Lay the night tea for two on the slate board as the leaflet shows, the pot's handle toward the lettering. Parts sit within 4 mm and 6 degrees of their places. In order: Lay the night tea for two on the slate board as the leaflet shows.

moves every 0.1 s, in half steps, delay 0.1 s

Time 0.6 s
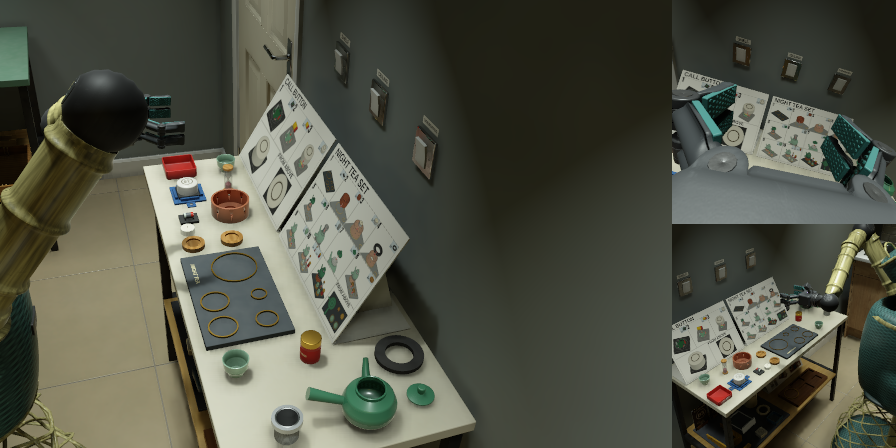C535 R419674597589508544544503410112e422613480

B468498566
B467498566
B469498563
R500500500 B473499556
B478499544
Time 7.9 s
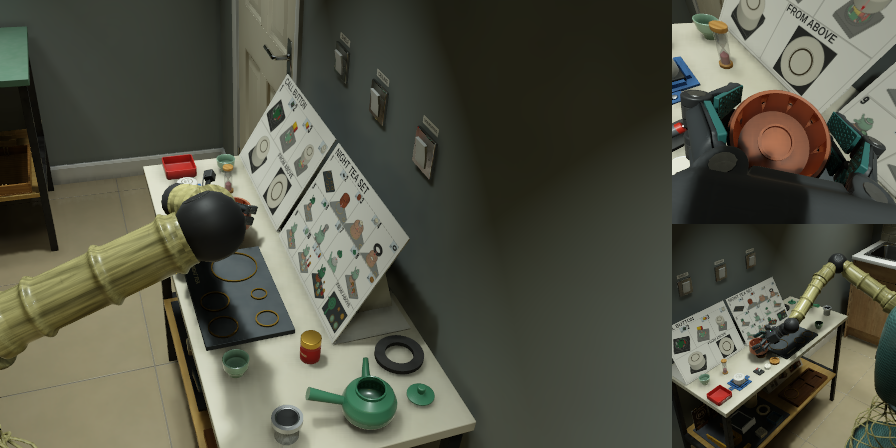C535 R454754622547553571584500445102e460666480

R516496393498510501500
R517496395498510501500e511488413
R516502405500510500500e509494421
R512510422e509504435
R509516447500504500500
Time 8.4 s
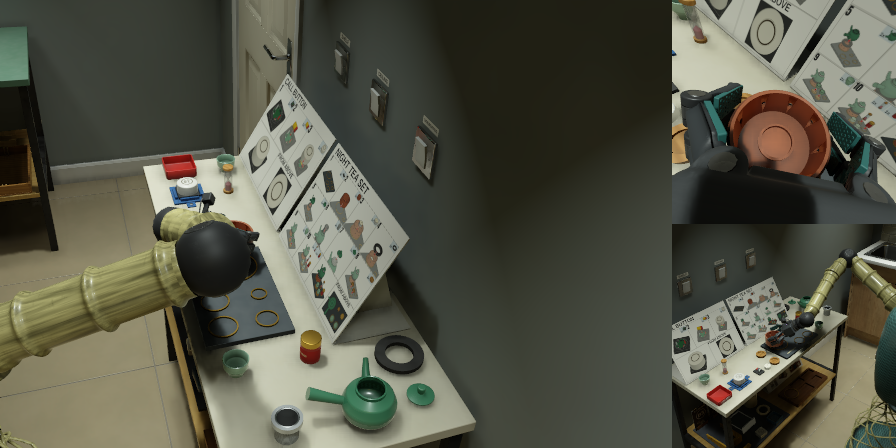C535 R458754596552553567579500439102e464665458

R505520471
R500520488
R499514498
R500508500
R500504500
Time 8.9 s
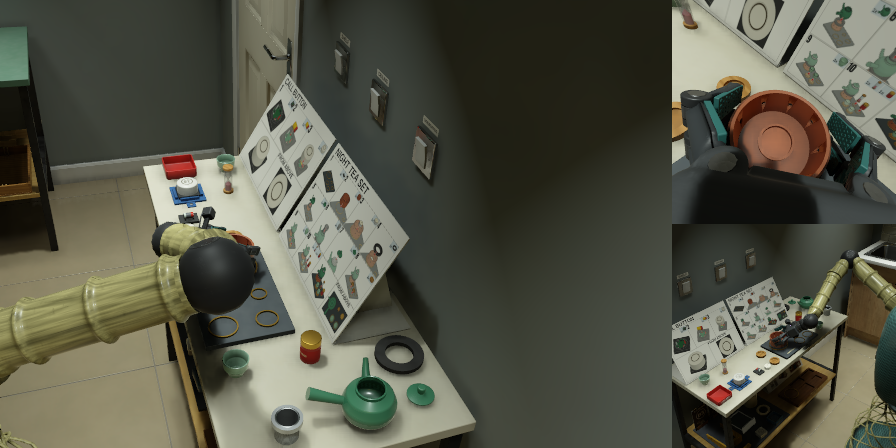C535 R458758592553553567578500438102e465668455

hold
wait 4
R497498499
hold
R498498501
hold
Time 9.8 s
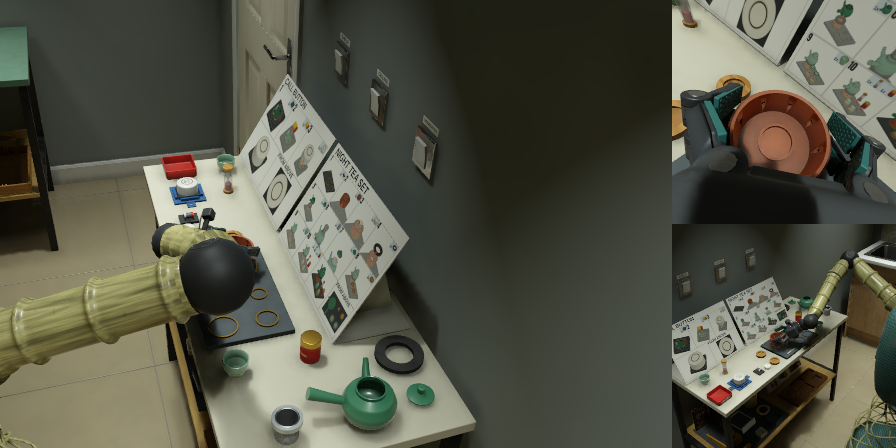C535 R458759592553553567578500438102e465669456

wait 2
R502502499
R503506498
R502506499
R500506500
R500506500
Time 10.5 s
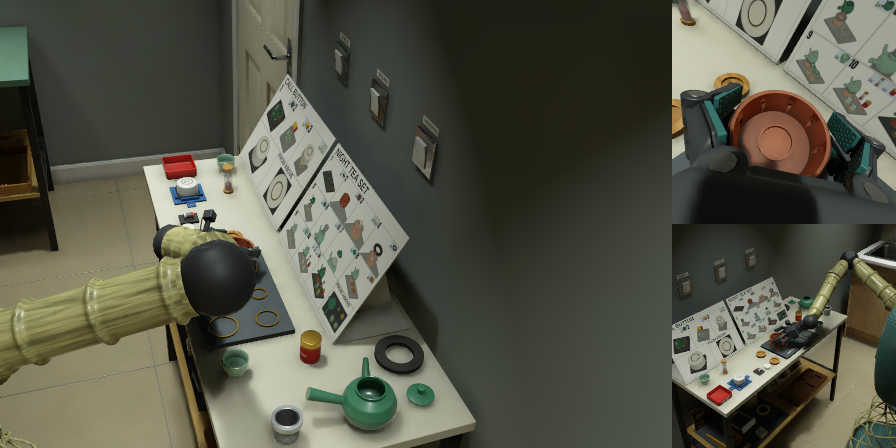C535 R459760592552553567578500438102e466670456

R500508500
R500506500
R499504498
hold
hold
